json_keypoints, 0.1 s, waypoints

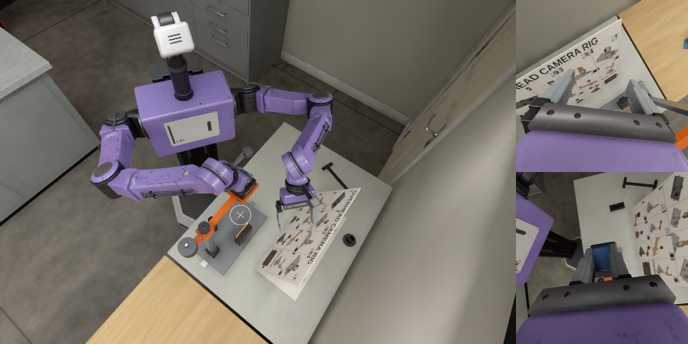R 427 104 389, -32 48 -81, 83 56 1, 29. L 611 218 341, 53 -7 -84, -14 -99 -1, 94. Base. Camera 812 -30 1166, -43 20 -88, 34 94 5
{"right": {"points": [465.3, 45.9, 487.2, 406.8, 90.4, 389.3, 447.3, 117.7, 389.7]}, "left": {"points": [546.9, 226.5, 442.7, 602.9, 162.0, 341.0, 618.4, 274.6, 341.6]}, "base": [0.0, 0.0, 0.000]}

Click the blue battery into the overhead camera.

{"right": {"points": [465.3, 45.5, 480.9, 419.0, 97.8, 382.7, 435.7, 108.9, 382.9]}, "left": {"points": [547.2, 225.7, 443.4, 602.8, 161.4, 341.4, 617.7, 274.0, 341.8]}, "base": [-0.1, 0.0, 0.000]}
